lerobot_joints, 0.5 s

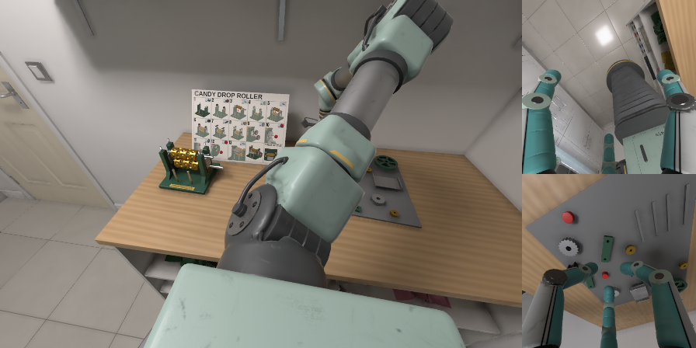R joints 42 134 -103 87 -74 65 -110, -101 -713 134, -20 3 -98, -84 -52 15, 39, tips 0 -27 147, 24 14 147, -24 14 147. L joints 129 10 -94 75 -99 128 -68, 452 11 433, 0 0 -100, 0 -100 0, 142, tips 0 82 147, 71 -41 147, -71 -41 147. Torso joints 400. Base. Head -80 42. Camera 38 -86 582, 13 -73 -67, -98 -18 0
{"right_j1.pos": 41.9, "right_j2.pos": 133.6, "right_j3.pos": -103.3, "right_j4.pos": 87.2, "right_j5.pos": -73.6, "right_j6.pos": 65.2, "right_j7.pos": -110.3, "right_grip.pos": 27, "right_thumb_x.pos": 0.0, "right_thumb_y.pos": -27.3, "right_thumb_z.pos": 146.8, "right_index_x.pos": 23.6, "right_index_y.pos": 13.7, "right_index_z.pos": 146.8, "right_middle_x.pos": -23.8, "right_middle_y.pos": 13.6, "right_middle_z.pos": 146.5, "left_j1.pos": 128.9, "left_j2.pos": 10.2, "left_j3.pos": -93.8, "left_j4.pos": 75.0, "left_j5.pos": -99.4, "left_j6.pos": 128.5, "left_j7.pos": -68.4, "left_grip.pos": 100, "left_thumb_x.pos": 0.0, "left_thumb_y.pos": 82.0, "left_thumb_z.pos": 146.6, "left_index_x.pos": 71.1, "left_index_y.pos": -41.0, "left_index_z.pos": 146.5, "left_middle_x.pos": -71.1, "left_middle_y.pos": -41.0, "left_middle_z.pos": 146.5, "t1.pos": 400.5, "forward.pos": 0.0, "left.pos": 0.0, "turn_left.pos": 0.0, "pan.pos": -79.9, "tilt.pos": 42.1}

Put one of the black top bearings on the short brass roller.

{"right_j1.pos": 56.4, "right_j2.pos": 132.3, "right_j3.pos": -121.4, "right_j4.pos": 67.3, "right_j5.pos": -73.5, "right_j6.pos": 68.5, "right_j7.pos": -147.5, "right_grip.pos": 28, "right_thumb_x.pos": 0.0, "right_thumb_y.pos": -27.3, "right_thumb_z.pos": 146.9, "right_index_x.pos": 23.9, "right_index_y.pos": 13.8, "right_index_z.pos": 146.9, "right_middle_x.pos": -24.1, "right_middle_y.pos": 13.7, "right_middle_z.pos": 146.6, "left_j1.pos": 128.9, "left_j2.pos": 10.2, "left_j3.pos": -93.9, "left_j4.pos": 74.9, "left_j5.pos": -99.5, "left_j6.pos": 128.5, "left_j7.pos": -68.5, "left_grip.pos": 100, "left_thumb_x.pos": 0.0, "left_thumb_y.pos": 82.0, "left_thumb_z.pos": 146.6, "left_index_x.pos": 71.1, "left_index_y.pos": -41.0, "left_index_z.pos": 146.5, "left_middle_x.pos": -71.1, "left_middle_y.pos": -41.0, "left_middle_z.pos": 146.5, "t1.pos": 400.5, "forward.pos": 0.0, "left.pos": 0.0, "turn_left.pos": 0.0, "pan.pos": -79.8, "tilt.pos": 42.1}
